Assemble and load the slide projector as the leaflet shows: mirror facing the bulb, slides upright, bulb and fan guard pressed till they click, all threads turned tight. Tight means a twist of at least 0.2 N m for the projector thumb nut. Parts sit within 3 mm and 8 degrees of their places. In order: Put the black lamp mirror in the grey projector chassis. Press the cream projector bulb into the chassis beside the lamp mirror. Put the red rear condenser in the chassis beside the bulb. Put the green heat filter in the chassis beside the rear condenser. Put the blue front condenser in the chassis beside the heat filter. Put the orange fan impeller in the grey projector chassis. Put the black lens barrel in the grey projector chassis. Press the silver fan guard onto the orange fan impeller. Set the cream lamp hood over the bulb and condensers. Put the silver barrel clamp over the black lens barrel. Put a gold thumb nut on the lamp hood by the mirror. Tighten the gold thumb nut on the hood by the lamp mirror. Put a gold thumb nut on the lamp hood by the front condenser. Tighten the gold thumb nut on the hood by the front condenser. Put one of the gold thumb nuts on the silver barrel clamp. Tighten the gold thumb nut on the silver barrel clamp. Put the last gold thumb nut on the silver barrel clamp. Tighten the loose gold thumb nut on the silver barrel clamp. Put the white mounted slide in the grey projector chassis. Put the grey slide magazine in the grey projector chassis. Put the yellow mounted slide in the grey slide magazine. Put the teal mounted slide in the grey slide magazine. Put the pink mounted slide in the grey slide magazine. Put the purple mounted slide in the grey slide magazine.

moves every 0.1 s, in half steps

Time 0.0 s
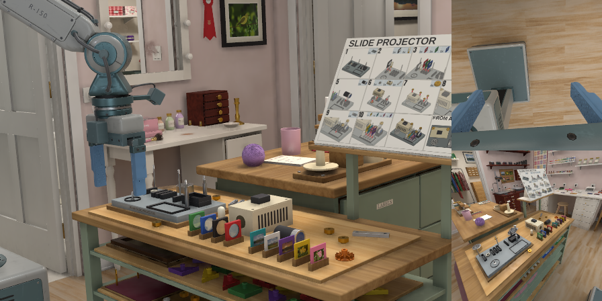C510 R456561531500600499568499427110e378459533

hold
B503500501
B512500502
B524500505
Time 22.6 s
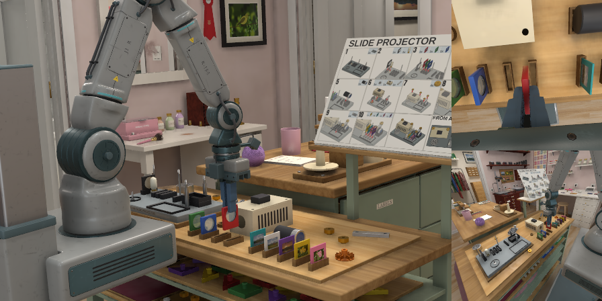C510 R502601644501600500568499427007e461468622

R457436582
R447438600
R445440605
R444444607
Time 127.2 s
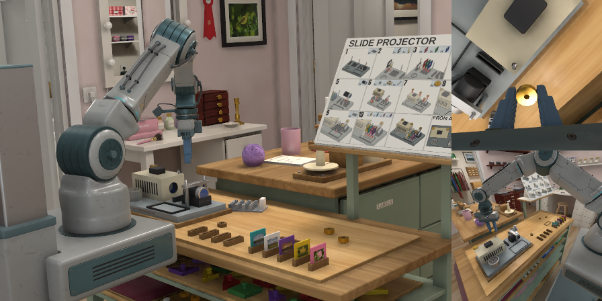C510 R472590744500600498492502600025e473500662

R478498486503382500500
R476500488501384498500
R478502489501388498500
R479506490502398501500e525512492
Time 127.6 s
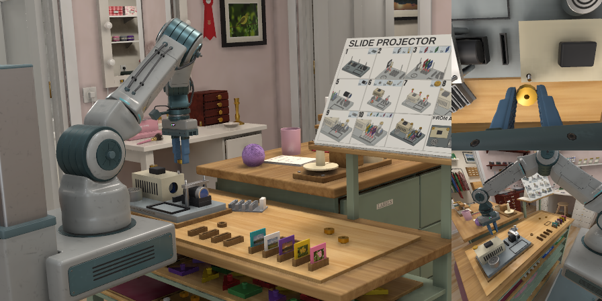C510 R467590741502600499422502562025e476501660

R486510491502424501500e524514494
R491512495502452501500
R496510499500478500500
hold
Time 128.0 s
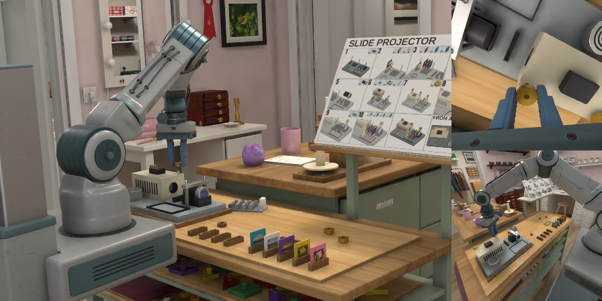C510 R465592740501600500404501527025e480503659

hold
R500498500500500500500
hold
R500502500
R500506500501500498500
R502510501
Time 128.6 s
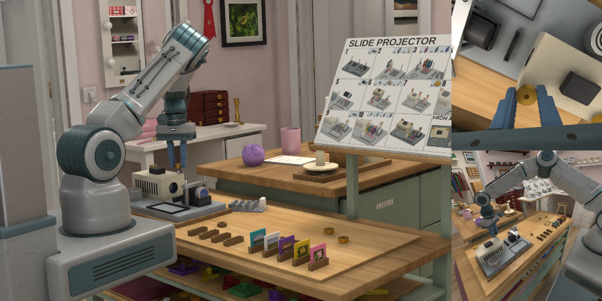C510 R465593740502600500404502527025e480503659

R500510500
R500512500
R500512500
R500512500
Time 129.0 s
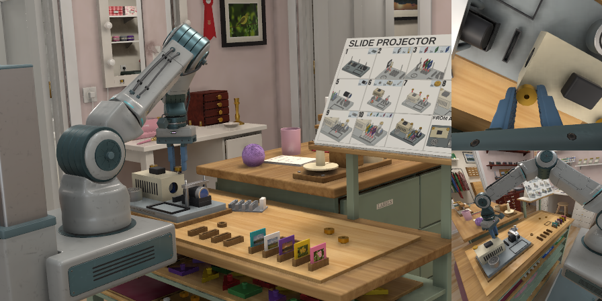C510 R465595741502600500404502527025e480504660

R500510500
hold
hold
R498502499500550500500
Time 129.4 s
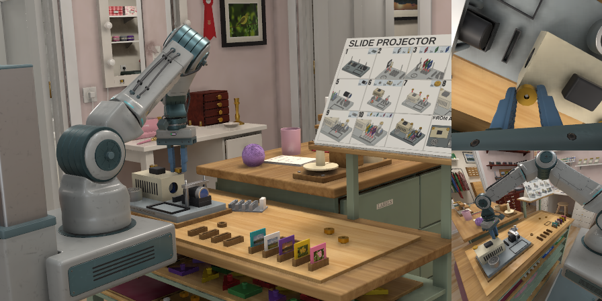C510 R465596741502600500404502529025e480505660

R498502499500600500500
R498502499500624500500
R498502499500626500500
R498502499500626500500
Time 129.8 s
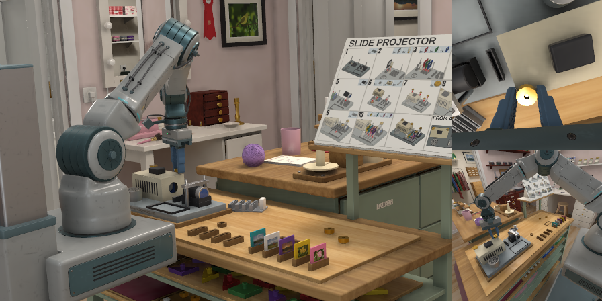C510 R465596741502600500460501592025e474500661

R498502499500626500500
R497502497500628500500
R497502497500628500500
R497502497500626500500e468488507
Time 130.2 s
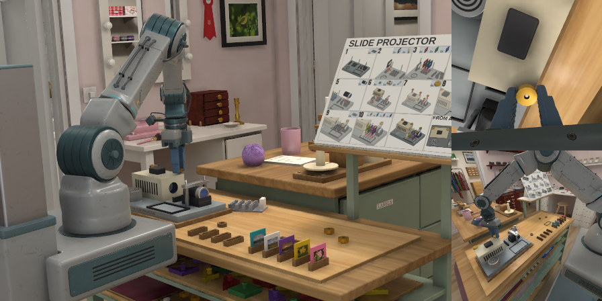C510 R465596740502600500547499588025e466496662

R497502497500626500500
R497500500500626500500
R497500500500628500500
R497500500500628500500
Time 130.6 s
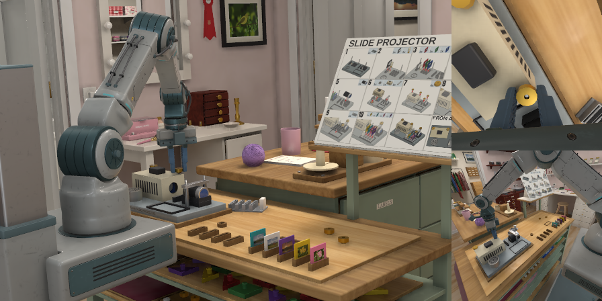C510 R465596740502600500598499518025e459494664

R497500500500626500500
R497500500500626500500
R497500500500626500500
R497500500500626500500
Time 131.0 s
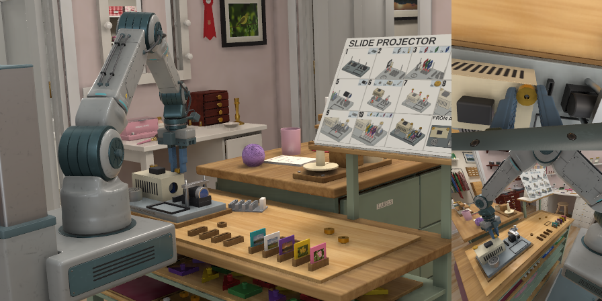C510 R465596740501600500576499435025e451493665

R497500500500626500500
R497500500500628500500
R497500500500628500500
R497500500500626500500
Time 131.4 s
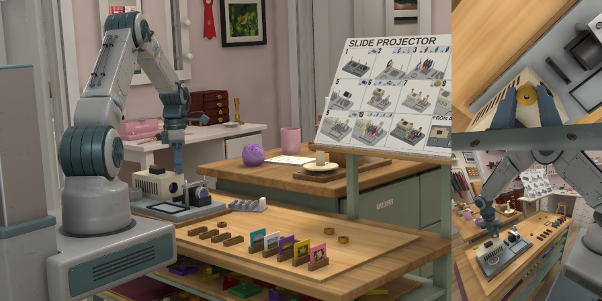C510 R465596741501600500496500400025e444493667

R497500500500626500500
R497500500500626500500
R497500500500610500510
R497500500500528500500
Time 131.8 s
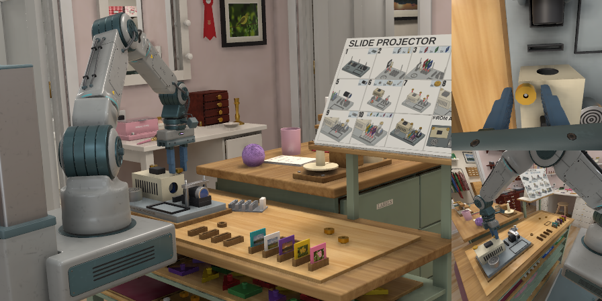C510 R464596741501600500426501432035e436494669

R501500498500436500500
R503500500500384500500
R501500498500374500500
R500500500500372500500
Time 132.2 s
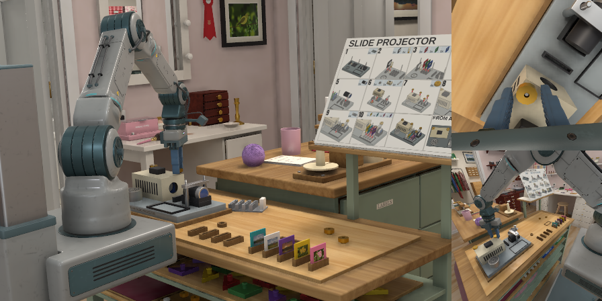C510 R464596741501600500495500400035e441493668

R501500498500372500500
R503498500499374502500
R500500500499374502500
R498500499500374500500
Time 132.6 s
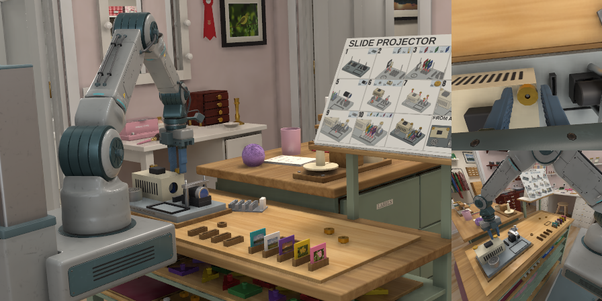C510 R465596741501600500575499434035e449493666

R498500499500374500500e545502491
R500498500500374500500
R503500500499372502500
R500500500500372500500
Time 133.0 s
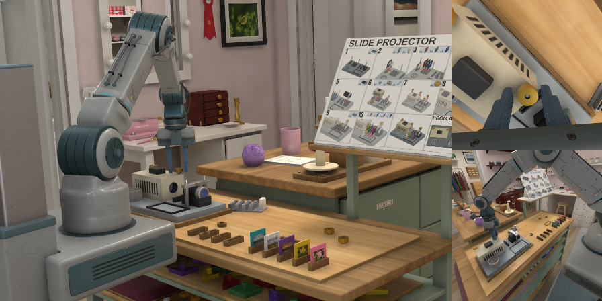C510 R465596740501600499598499518035e458494664

R498500499500374500500
R500500497500374500500
R501502498499374502500
R502500501500374500500
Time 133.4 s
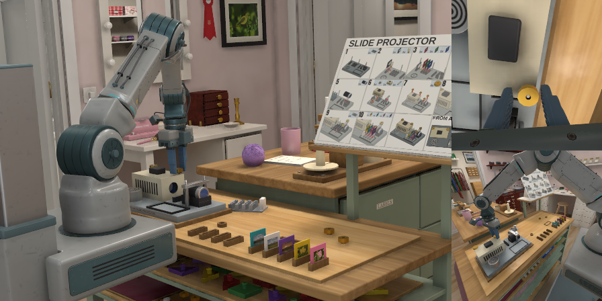C510 R465596740502600499548500588035e465496663

R502500501502374501500
R500500500500374500500
R501500498500374500500
R500500500500374500500
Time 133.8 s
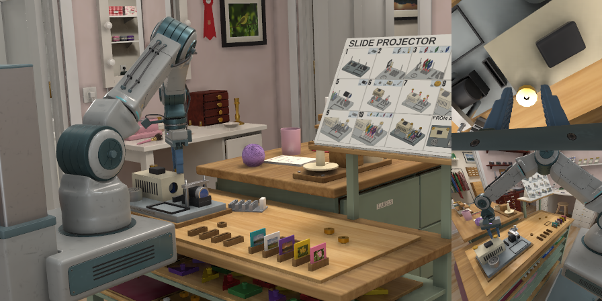C510 R465596740502600500462501592035e472499661

R501502498500374500500
R500500500500372500500
R500500500500380500500
R500500500500424500500
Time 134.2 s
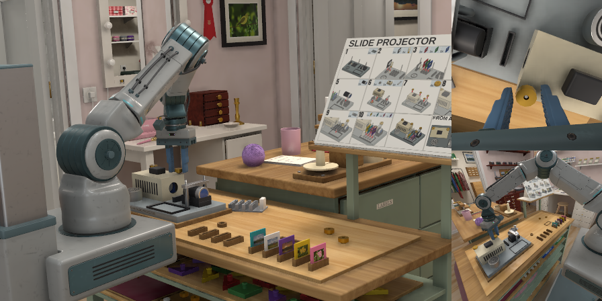C510 R465596740502600500405502532035e479504660

R500500500499470502500
hold
hold
R500502500500550500465
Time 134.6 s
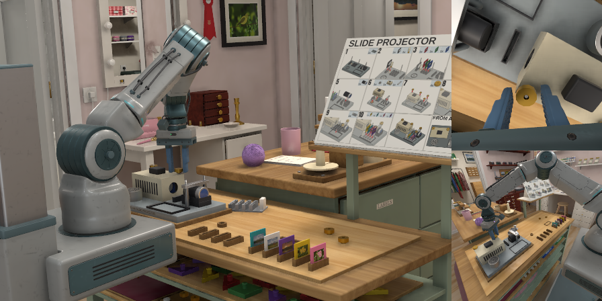C510 R465596740501600500404502529030e480505660

R498502499501600498500
R498500499501626498500
R498500499500626500500
R498500499500626500500
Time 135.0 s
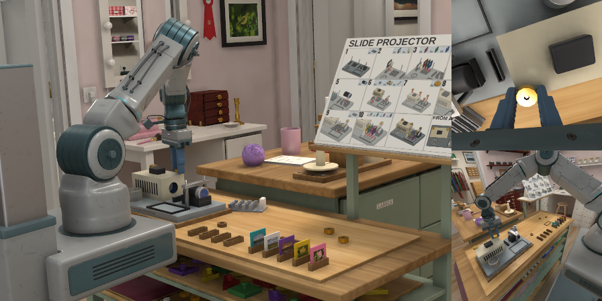C510 R465596740502600500460501592025e474500661

R498500499500628500500e469484505
R498500499500628500500
R498500499500626500500
R498500499500626500500
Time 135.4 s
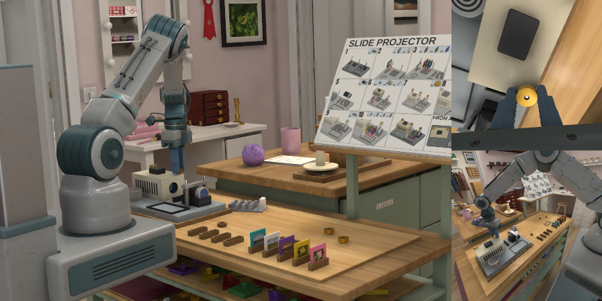C510 R465596741502600500546499589025e467497662

R498498499500626500500
R498498499500628500500
R498498499500628500500
R498498499500626500500
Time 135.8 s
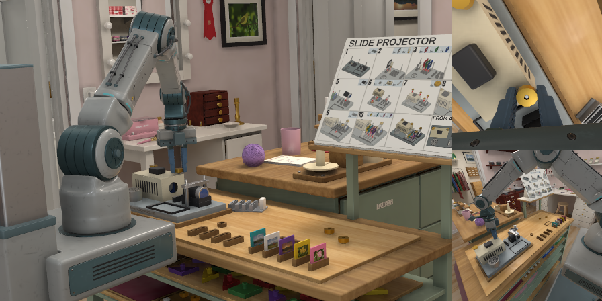C510 R465596741502600500598499519025e459494664

R497498497500626500500
R497498497500626500500
R497498497500626500500
R496498499499626502500
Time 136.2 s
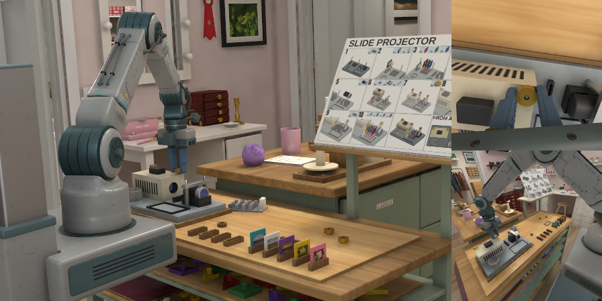C510 R465596741501600500576499435025e452493665

R496498499499628502500
R497498500500628500500
R497498500500626500500
R497498500500626500500
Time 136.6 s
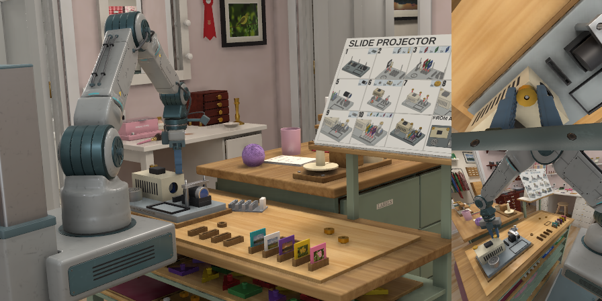C510 R465596741501600500497500400025e444493667

R497498500500626500500
R497498500500626500500
R497498500500610500510
R497498500500528500500
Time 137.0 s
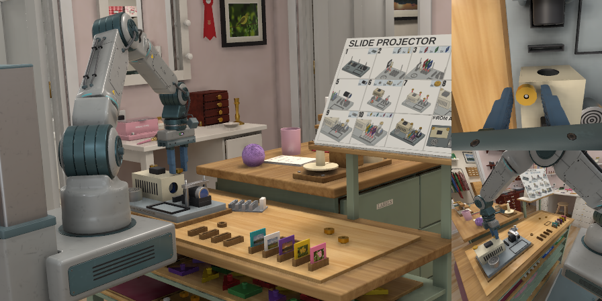C510 R464596741501600500426501432035e436494669

R498500499500436500500
R501500498500384500500
R501500498500374500500
R502500501500374500500
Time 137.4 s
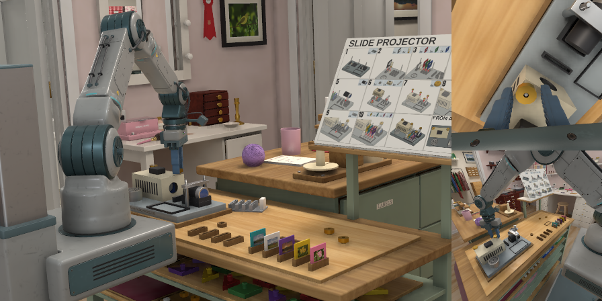C510 R464596740501600500495500400035e441493668

R503500500500372500500
R501500498500372500500e546500489
R498500499500374500500
R497500500500374500500
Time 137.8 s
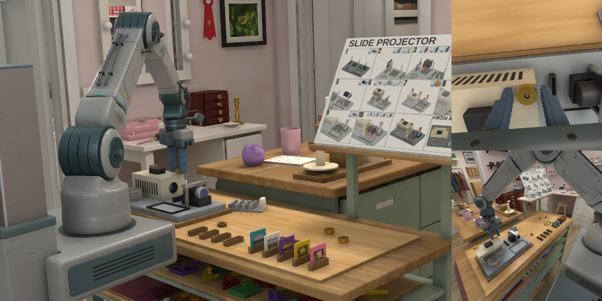C510 R465596740501600500575499434035e450493666

R499500502499374502500
R500500500499374502500
R501500498500374500500
R501500498500372500500
